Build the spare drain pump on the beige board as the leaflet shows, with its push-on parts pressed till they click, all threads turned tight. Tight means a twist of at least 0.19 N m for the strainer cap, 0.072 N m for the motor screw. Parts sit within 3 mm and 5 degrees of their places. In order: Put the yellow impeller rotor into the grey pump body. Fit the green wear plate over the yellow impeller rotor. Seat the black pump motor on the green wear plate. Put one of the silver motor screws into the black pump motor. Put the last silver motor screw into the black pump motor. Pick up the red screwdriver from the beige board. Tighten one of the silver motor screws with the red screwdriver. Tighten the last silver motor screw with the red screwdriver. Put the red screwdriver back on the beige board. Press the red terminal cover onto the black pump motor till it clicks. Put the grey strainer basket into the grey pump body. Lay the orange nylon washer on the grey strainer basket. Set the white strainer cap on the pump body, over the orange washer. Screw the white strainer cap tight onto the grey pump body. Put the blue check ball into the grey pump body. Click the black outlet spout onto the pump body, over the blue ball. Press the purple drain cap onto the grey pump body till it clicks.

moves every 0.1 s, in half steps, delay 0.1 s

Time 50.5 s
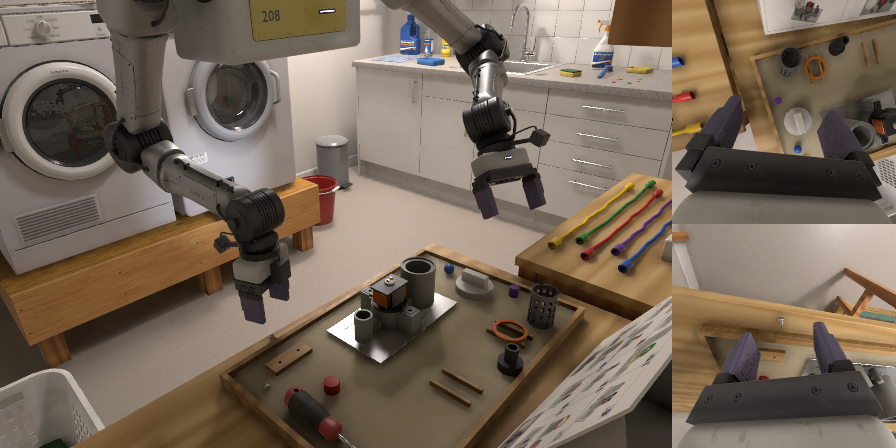C526 R464631425501600499554500584067e406563479 L582598451520580443405500467094e590539554

R498530499
hold
hold
hold
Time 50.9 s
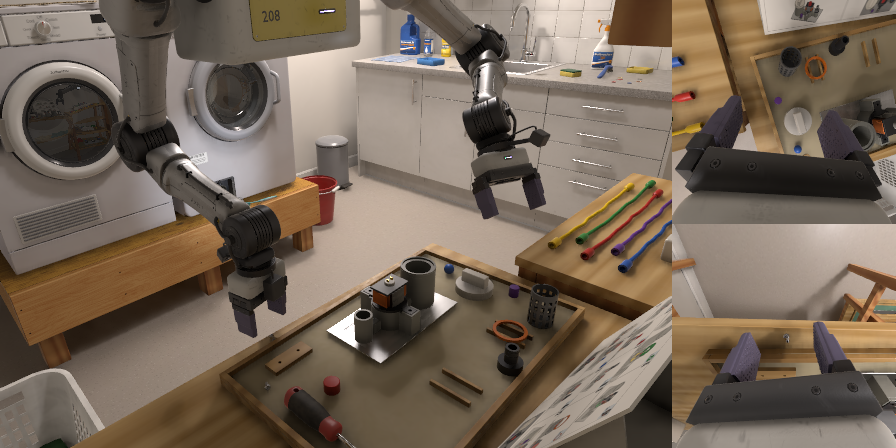C526 R463636425500600500558500582067e407564479 L582598451520580443405500467094e590539554

R502516501500502500460
R504532499500504500460
R504536499500504500460
R503530499
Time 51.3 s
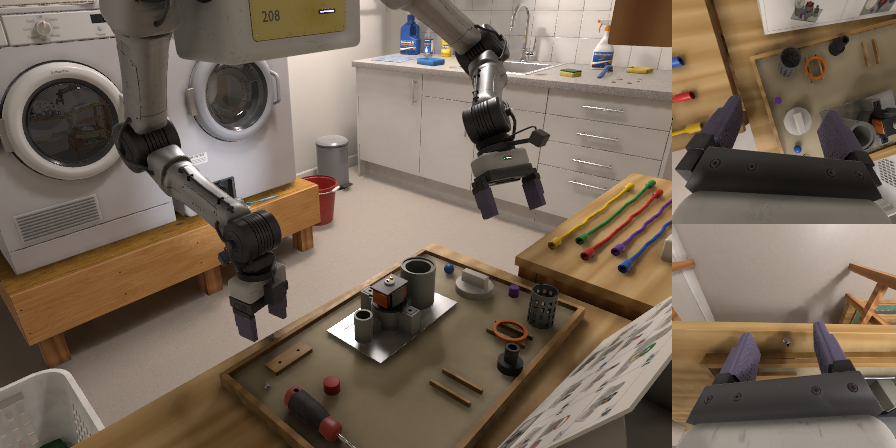C526 R464640425500600500559500581065e409565478 L582598451520580443405500467094e590539554

R500518500501500498460
hold
R500500500500500500500
hold
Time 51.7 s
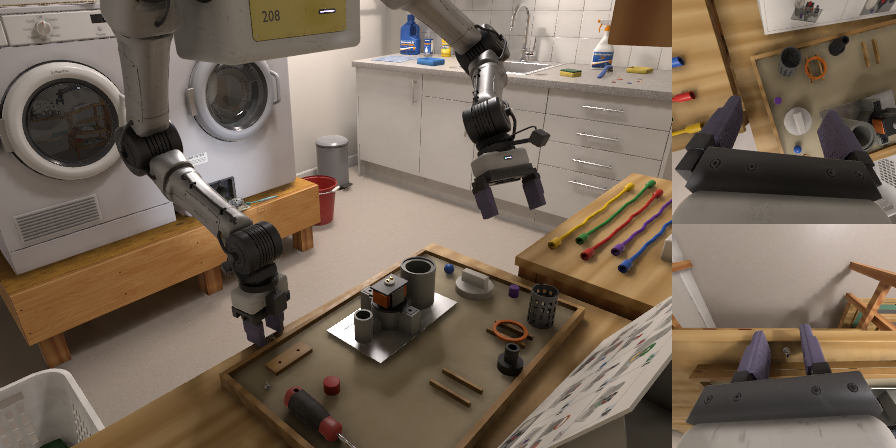C526 R464643425500600500559500580034e409566477 L582598451520580443405500467094e590539554

hold
hold
R500500500500500500479
hold
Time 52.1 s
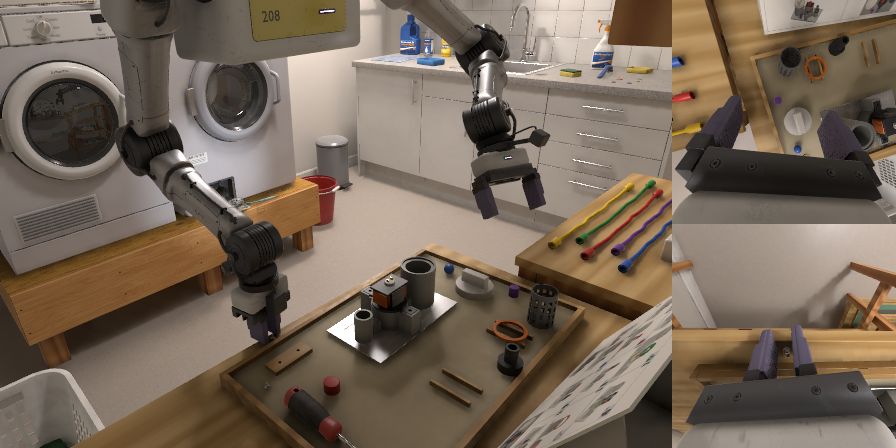C526 R464643425500600500559500580016e409566477 L582598451520580443405500467094e590539554

hold
hold
hold
hold
R499470502
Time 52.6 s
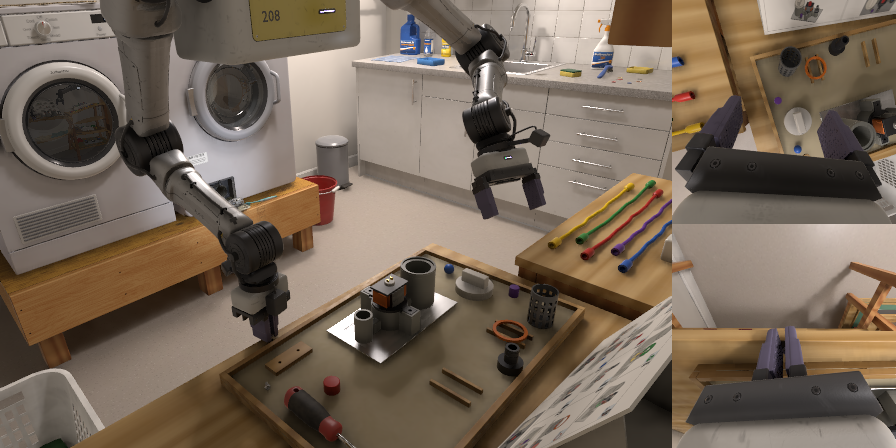C526 R464643425500600500559500580008e409566477 L582598451520580443405500467094e590539554

R500438500
R500412500
R504398499502502501500
R515396501510510497500
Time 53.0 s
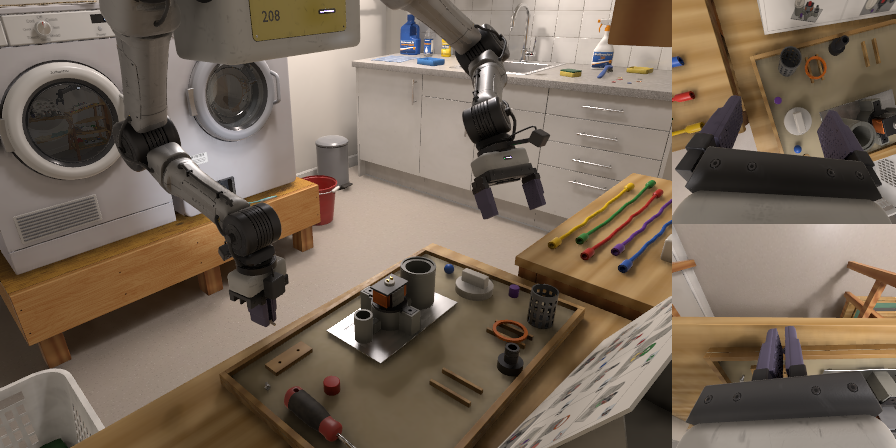C526 R464632425500600500559500580008e407564480 L582598451520580443405500467094e590539554

R532408499518522492500e530512500
R559442496530538487500e549532475
R579476494542552483500e564542459
R591494494549558481500e559544447
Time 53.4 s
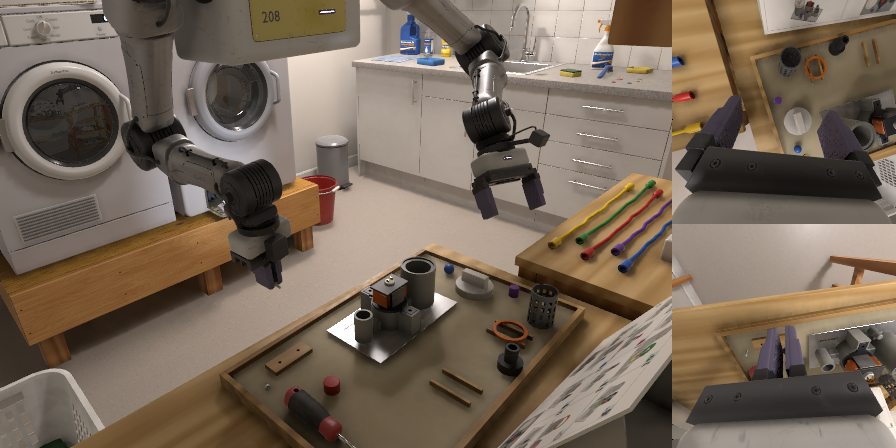C526 R473614425508598515574484565008e416568478 L582598451520580443405500467094e590539554

R591496496553558483500e546540438
R589496496555554490500e538536431
R587494493559552496500e536532428
R587494493561550496500e534528427
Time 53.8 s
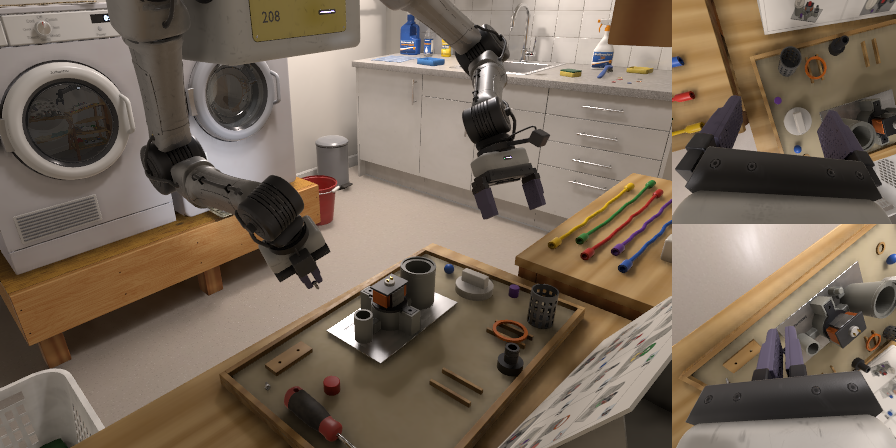C526 R492613424529585543589459520008e425575464 L582598451520580443405500467094e590539554

R587494493564548499500e529524430
R587492493567542503500e530520428
R588492491568538507500e541516434
R586492490571532510500e556510446
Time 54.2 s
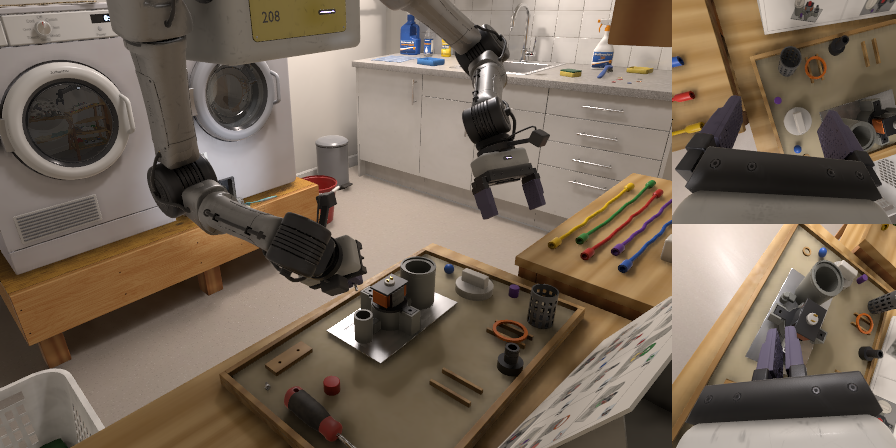C526 R510611423546559566588463471008e433580449 L582598451520580443405500467094e590539554

R584494492570528512500e560506451
R578512490564524510500e563502461
R563534491554520509500
R537546496534514506500
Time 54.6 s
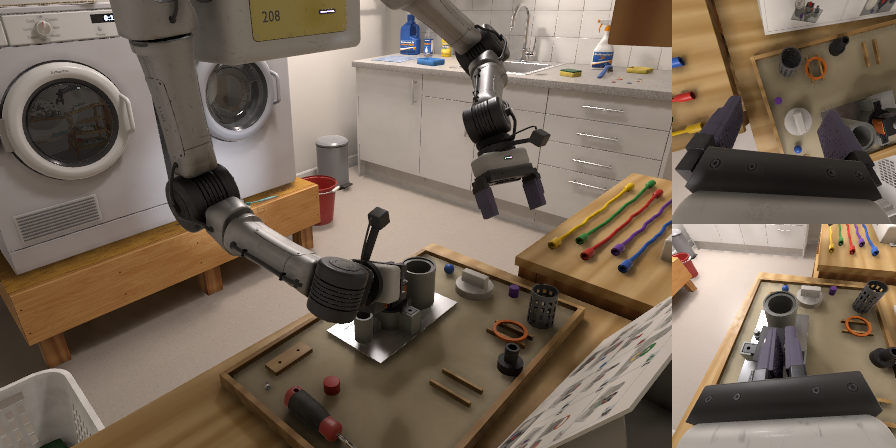C526 R527612421557528578582492443008e446580441 L582598451520580443405500467094e590539554

R515546499
R500530500
hold
hold
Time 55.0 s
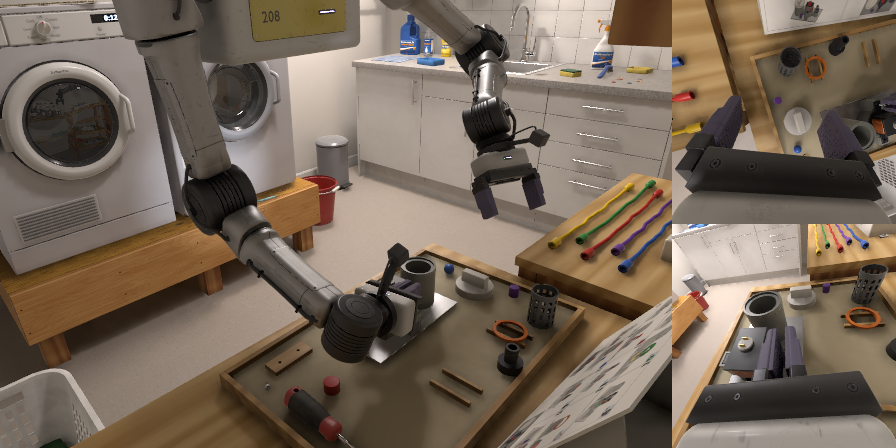C526 R530620421560521577579500439008e449580439 L582598451520580443405500467094e590539554

hold
R500504500
R500506500
R500504500499500502500
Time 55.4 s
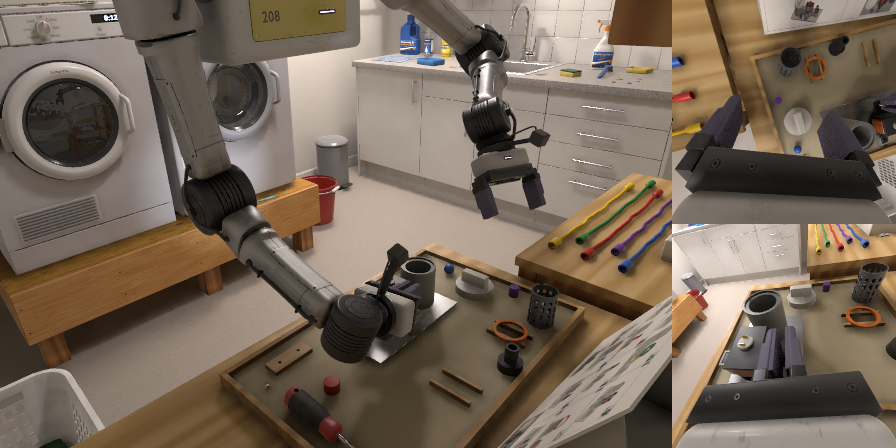C526 R530620421559522577579499439008e449580439 L582598451520580443405500467094e590539554

hold
hold
R500502500
R501504498
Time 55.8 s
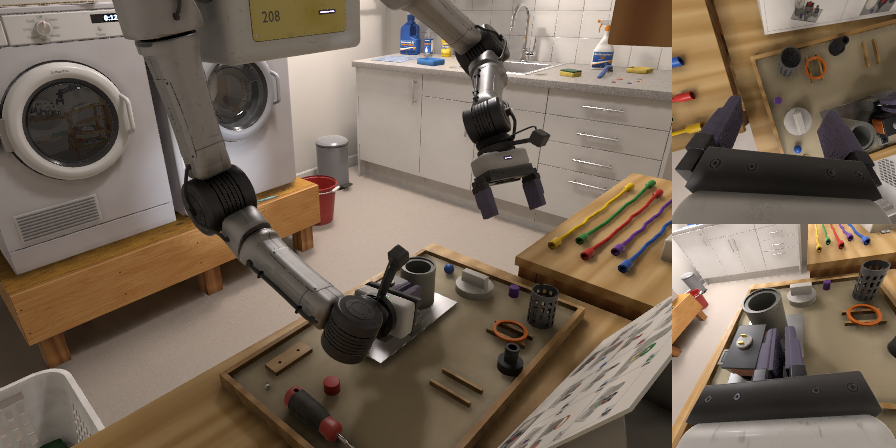C526 R530621421559522577579500439008e449580439 L582598451520580443405500467094e590539554

R501506498503500499500
R500508500
R499510502
R500510500
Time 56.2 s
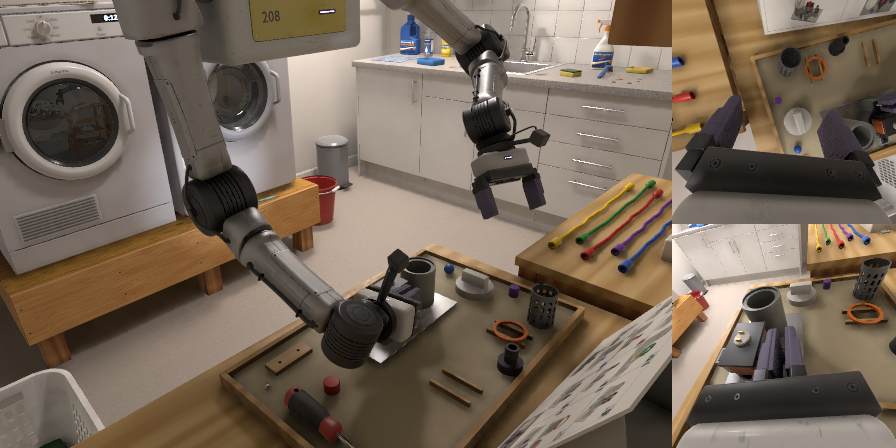C526 R530622421559521578579500439008e449580438 L582598451520580443405500467094e590539554

R501508498
R501506498
R500502500
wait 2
R500500500500500500500
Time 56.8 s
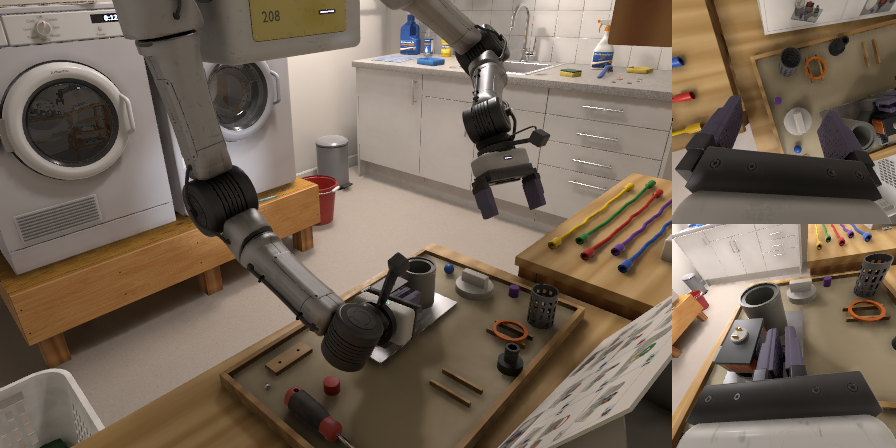C526 R530623421559521578579501439008e450580437 L582598451520580443405500467094e590539554

hold
hold
hold
R500500500500500500510
R500500500500500500508
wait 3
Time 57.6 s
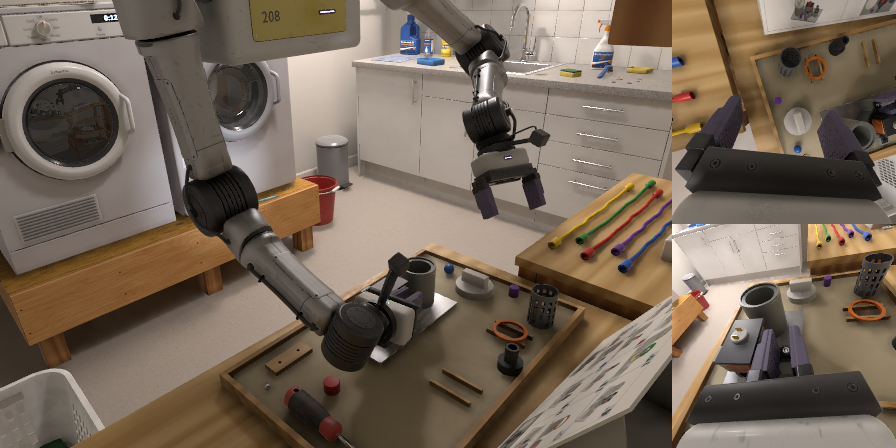C526 R530623421559521578579501439016e450580437 L582598451520580443405500467094e590539554

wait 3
R500472500
R498442499497498497500
R489430496481492487500
R477436492466486477500
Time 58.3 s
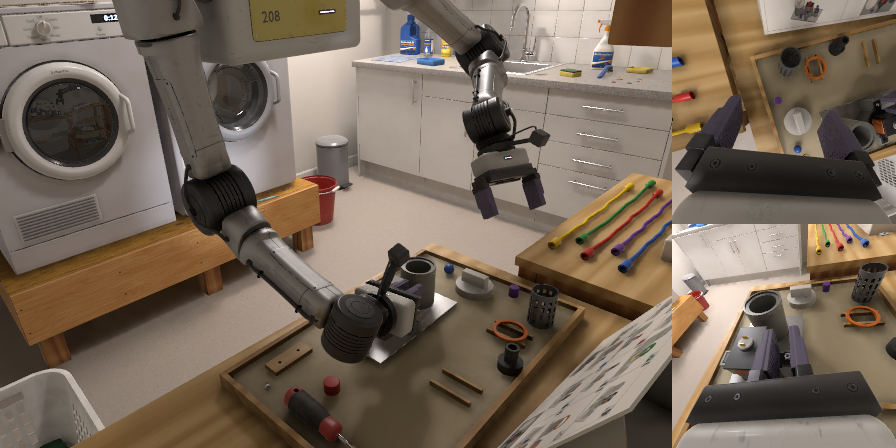C526 R530616420559522578580498440016e447580440 L582598451520580443405500467094e590539554

R469462485452480468500
R464490483444474461500
R461504480439472457500
R460504481439472457500
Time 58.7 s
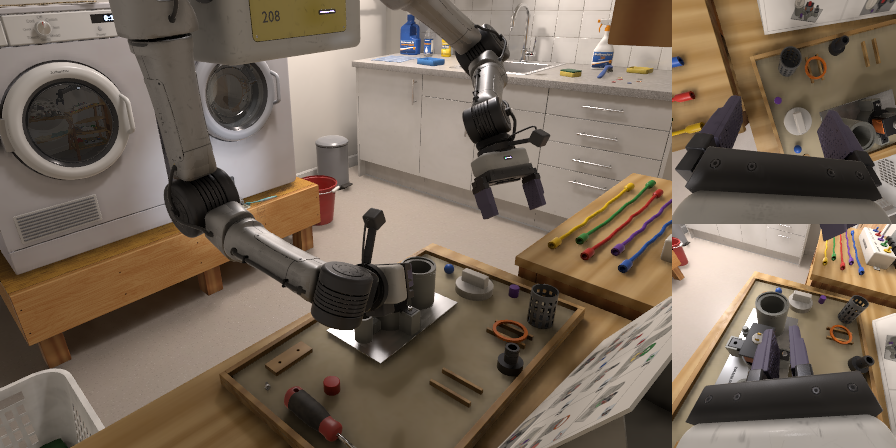C526 R523609417554537576582459461016e437581437 L582598451520580443405500467094e590539554

R461504480440468459500
R462504480441464462500
R461504480443460465500
R460506481444456465500e454492469
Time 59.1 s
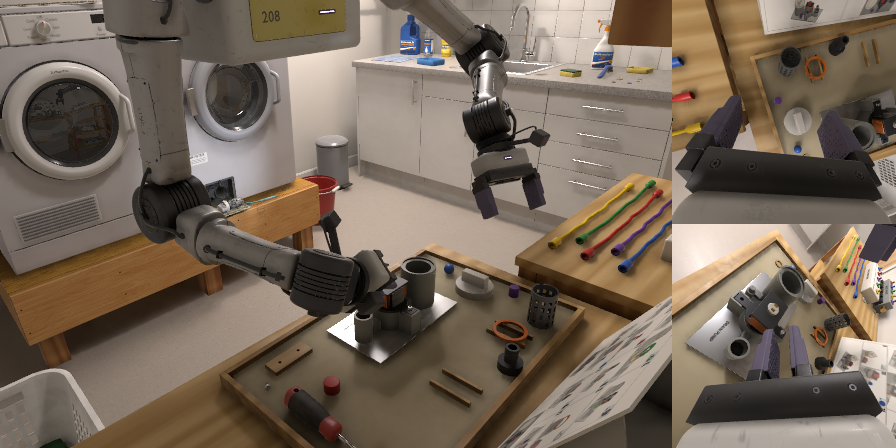C526 R516610413551551570572430499016e429581432 L582598451520580443405500467094e590539554

R461504480446456466500
R462504480446454466500
R461504480448450469500
R461504480449446471500
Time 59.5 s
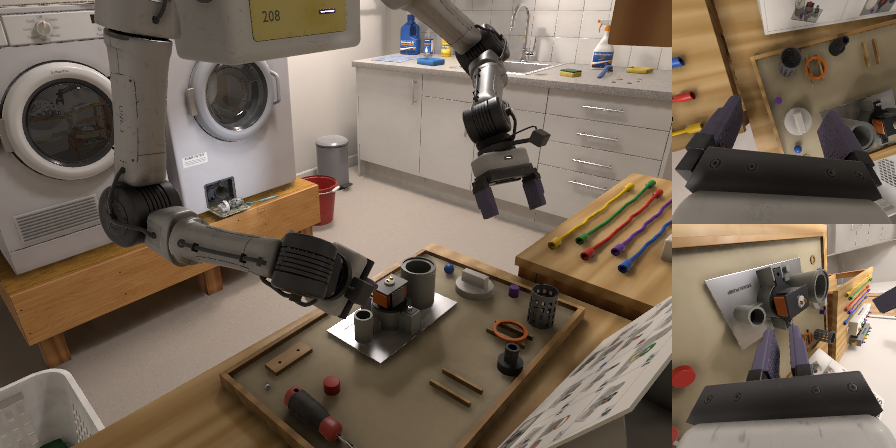C526 R507611409543568560540426554016e416578423 L582598451520580443405500467094e590539554

R461504478452444474500
R459504479453442477500
R461502478453442477500
R461502480455440478500e459476460
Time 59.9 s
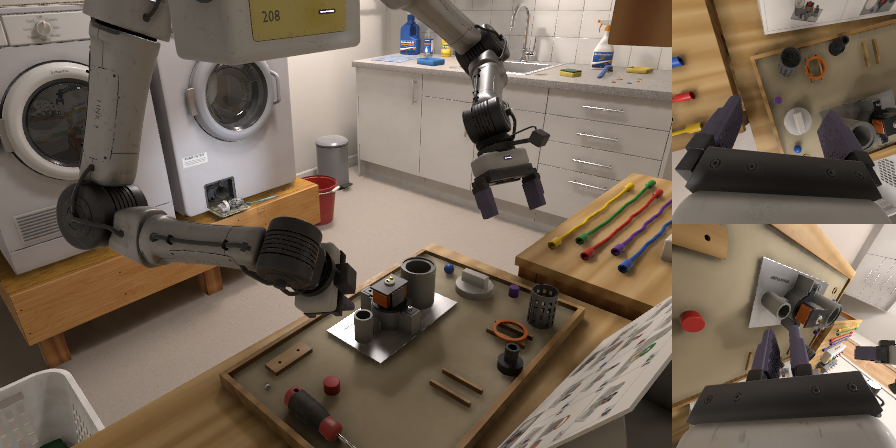C526 R498612404534580549498448585016e406573412 L582598451520580443405500467094e590539554

R461502480457436483500
R461504480460434486500
R461502478462432488500
R459502477464432489500
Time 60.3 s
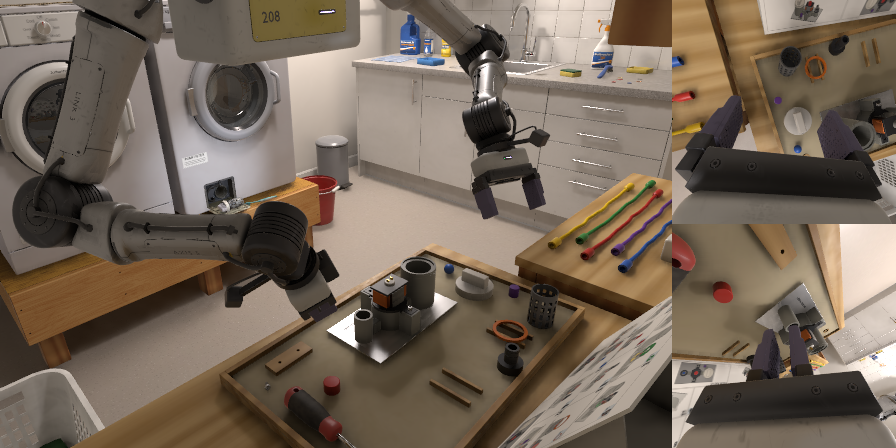C526 R491612401526588539458474587016e400568405 L582598451520580443405500467094e590539554

R461502478463430491500
R459502479465430492500e474464459
R461500480470428496500e479464458
R459500479472428501500e484464456
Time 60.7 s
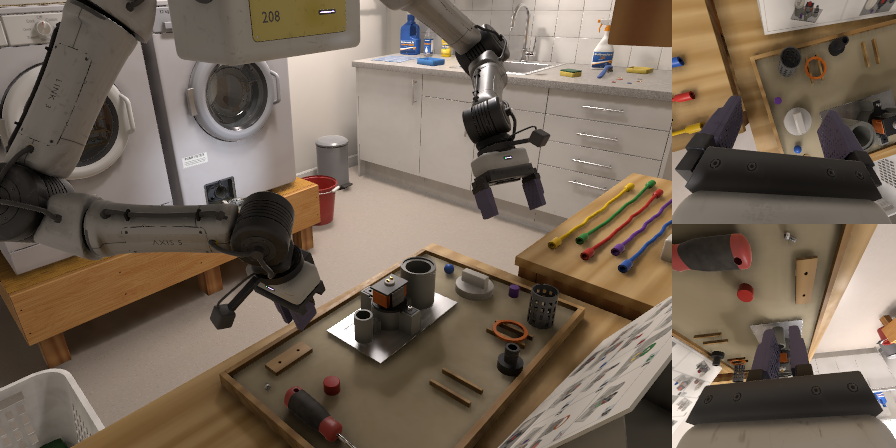C526 R482613395515596523415501553016e393559392 L582598451520580443405500467094e590539554

R459500477473426505500e488464455
R461504480475426506500
R463514478476428506500
R465532479479434505500
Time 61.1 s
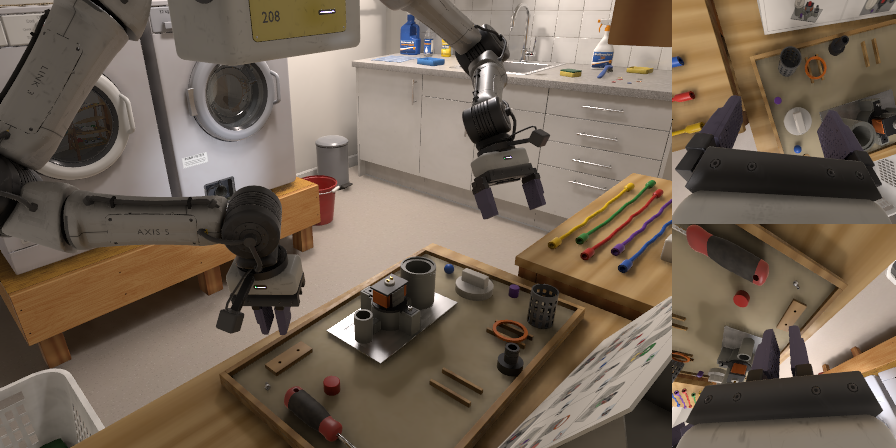C526 R473613391504600509400504501016e391551384 L582598451520580443405500467094e590539554

R477564487486456503500
R491586497493480502500
R499580502
R500558500
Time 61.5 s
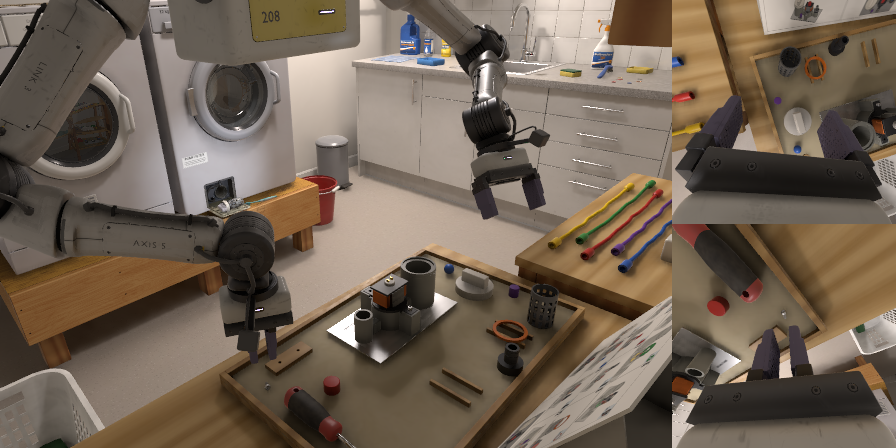C526 R469627389500600500404500474016e393554385 L582598451520580443405500467094e590539554

R499530497
R500510500
hold
hold
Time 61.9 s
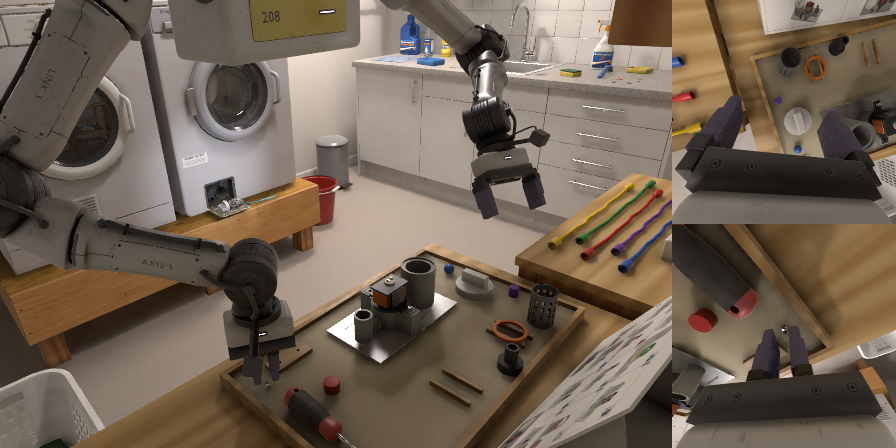C526 R469633388500600500403500474016e394555386 L582598451520580443405500467094e590539554

R500516500
R499532502500498500500
R501536503e511516517
R501530503
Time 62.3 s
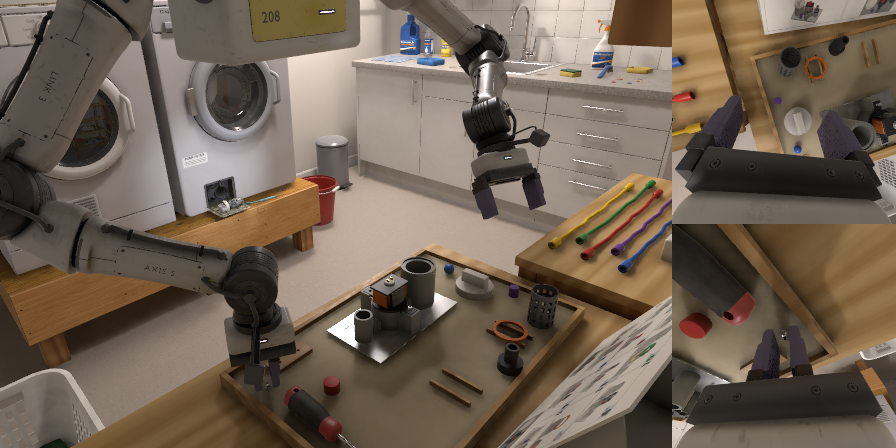C526 R469637389500600500404500473016e395556387 L582598451520580443405500467094e590539554

R500518500
hold
hold
hold
R500500500500500500484
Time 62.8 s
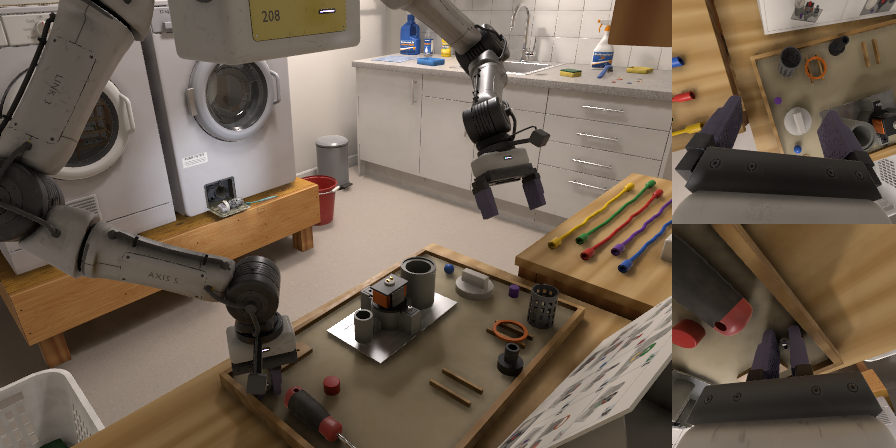C526 R469640389500600500404500473016e396558389 L582598451520580443405500467094e590539554

hold
hold
hold
hold
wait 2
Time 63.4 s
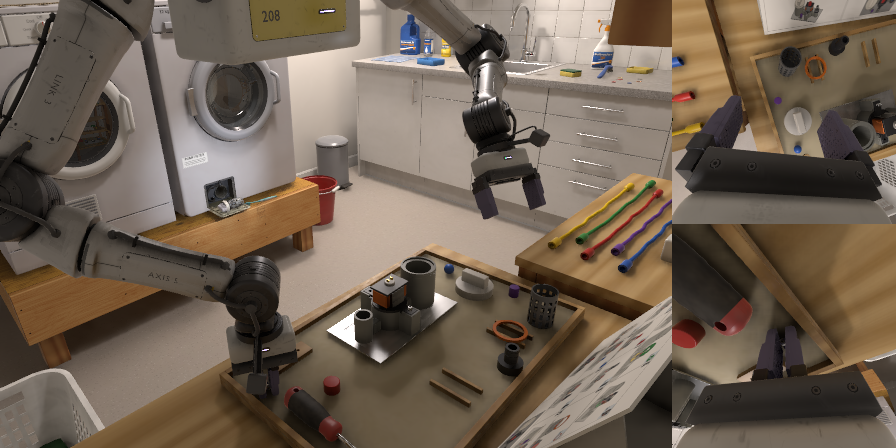C526 R469640389500600500404500473008e396558389 L582598451520580443405500467094e590539554

hold
R505478504
R517460512
R541466527
R567484545500502500500
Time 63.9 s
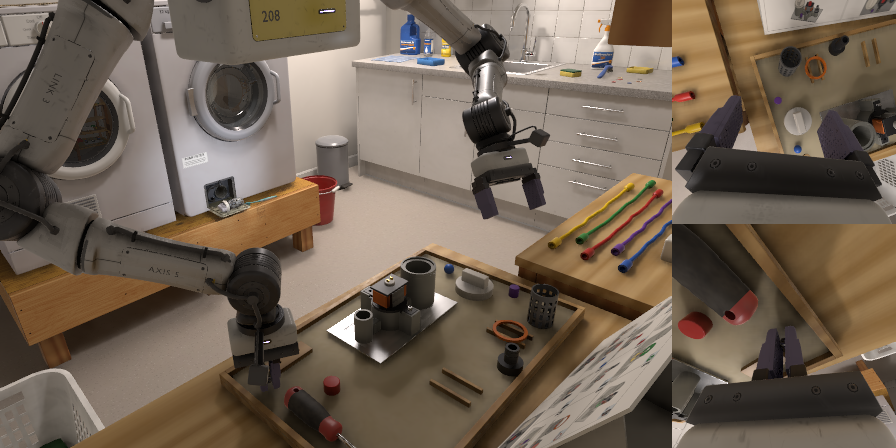C526 R471636390500600500404500473008e396557388 L582598451520580443405500467094e590539554

R577496553
R572500547
R555506537
R539510527
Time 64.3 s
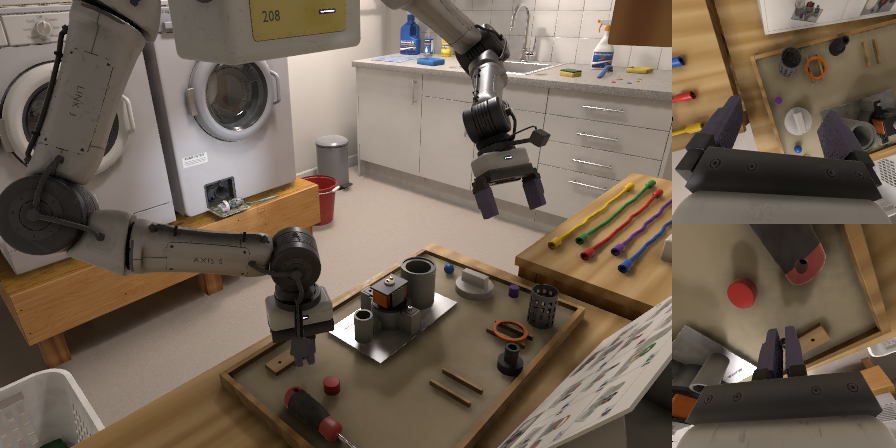C526 R487634400500600500403500474008e409567393 L582598451520580443405500467094e590539554

R524516517
R512520508
R506522502
R502522501
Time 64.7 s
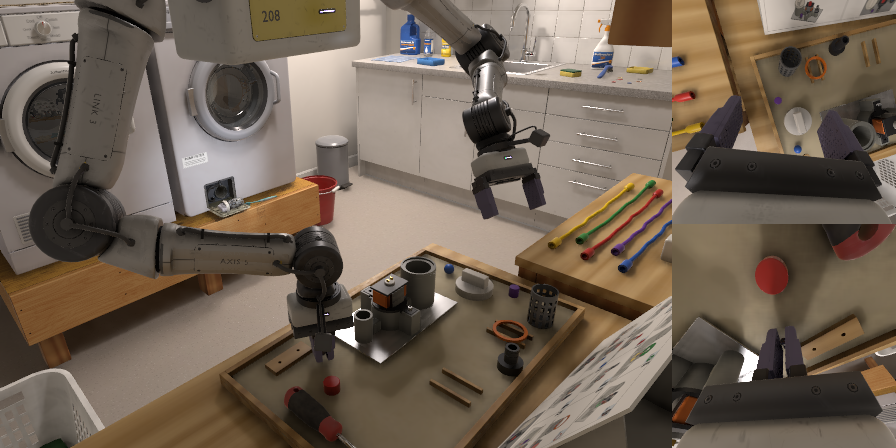C526 R491638404500600500403500474008e413569395 L582598451520580443405500467094e590539554

R500514500
hold
hold
R500500500502500501510
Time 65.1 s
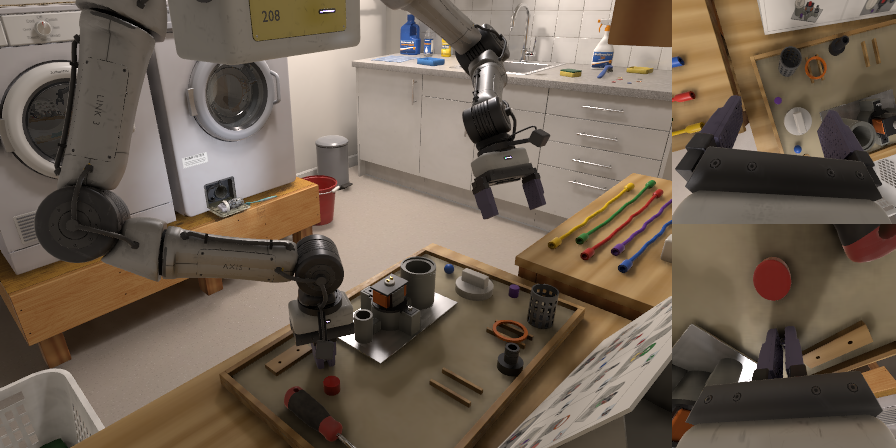C526 R491640404500600500403500474008e414569396 L582598451520580443405500467094e590539554

hold
R500500500500500500500
hold
hold
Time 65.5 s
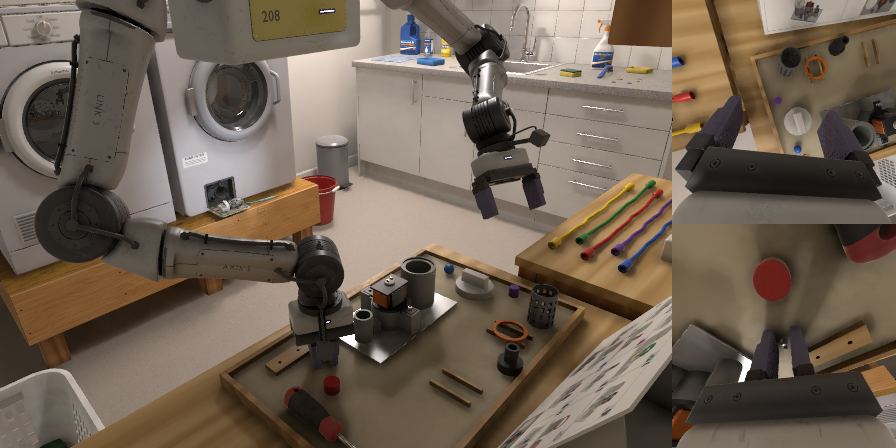C526 R491640404500600501403500474018e414569396 L582598451520580443405500467094e590539554

hold
R502486494500500500503e497500501
R503476486
R505478480
R506488479
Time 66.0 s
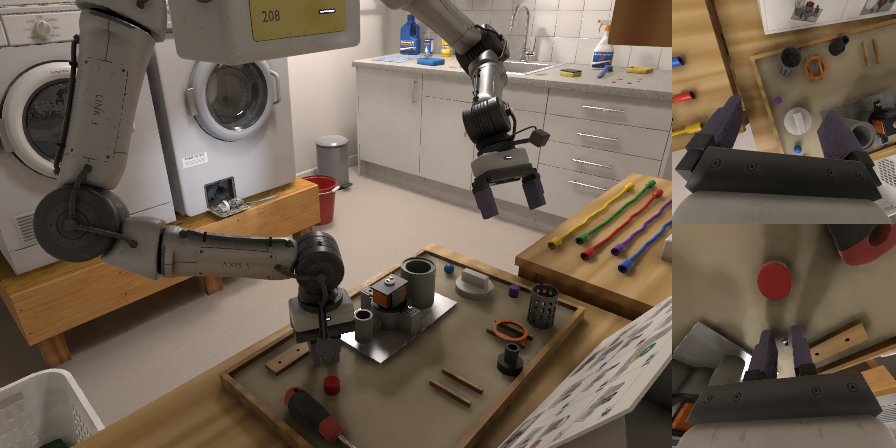C526 R491637402500600501403500474021e413569395 L582598451520580443405500467094e590539554

R505494487
hold
hold
hold
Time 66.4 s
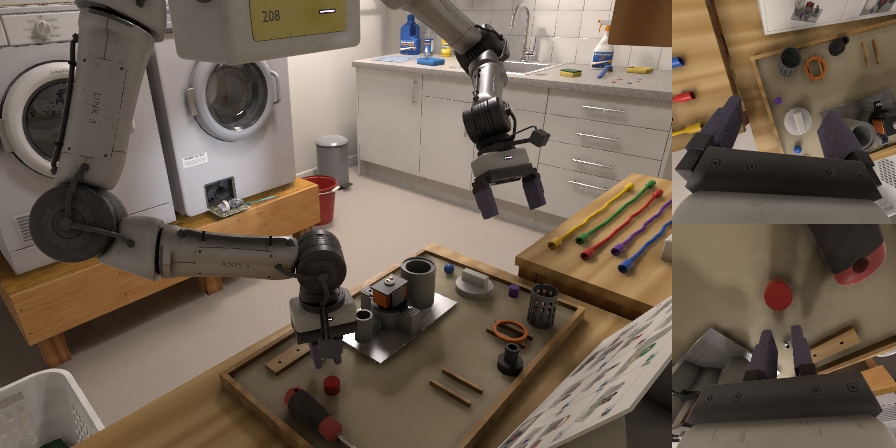C526 R492636399500600501403500474021e413568394 L582598451520580443405500467094e590539554

R500516500
R500530500497498501500
R501524503
R502508501500498500500
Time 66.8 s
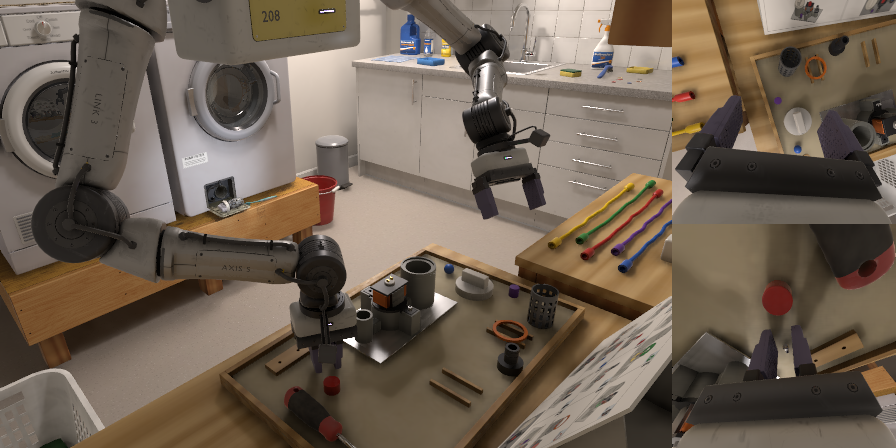C526 R492640399500600500404499473021e415569395 L582598451520580443405500467094e590539554

hold
hold
R499500502500500500479
hold
hold
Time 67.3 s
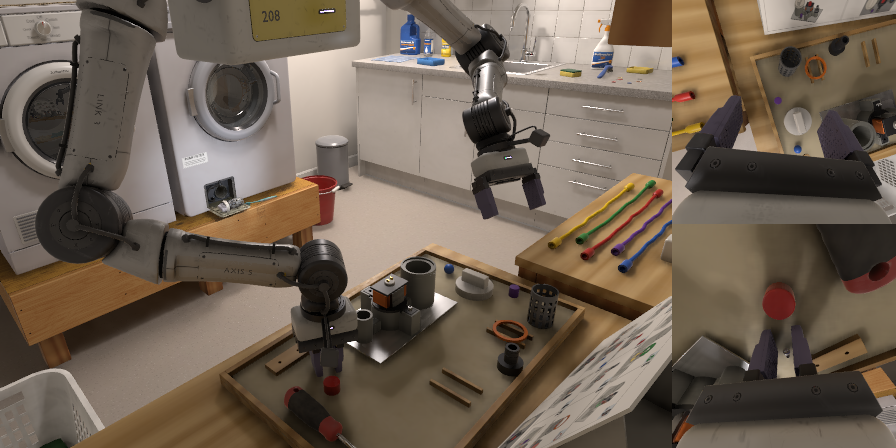C526 R492640400500600500404500473021e415569395 L582598451520580443405500467094e590539554

hold
hold
hold
hold
